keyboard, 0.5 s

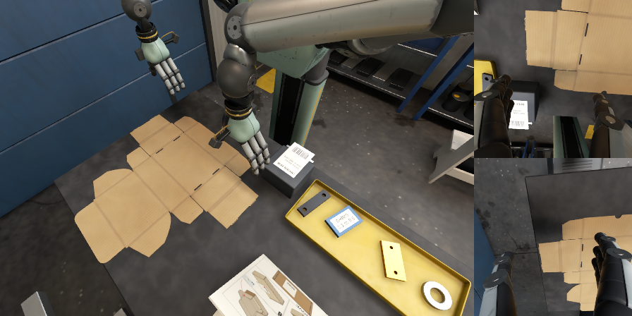R -283 461 673, 0 100 0, 72 0 -69, 126, tips 0 -75 145, 23 74 147, 0 74 147, -23 74 147. L -12 478 357, 0 100 0, -72 0 69, 126, tips 0 76 145, 23 -74 147, 0 -74 147, -23 -74 147. Base. Camera 632, -4 82 57, 100 5 0

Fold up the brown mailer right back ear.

R> d4 f2 s9 k1 q22 l1 x2 thumb 0 5 0 index 0 -5 0 middle 0 -5 0 ring 0 -5 0 L> a50 f10 w10
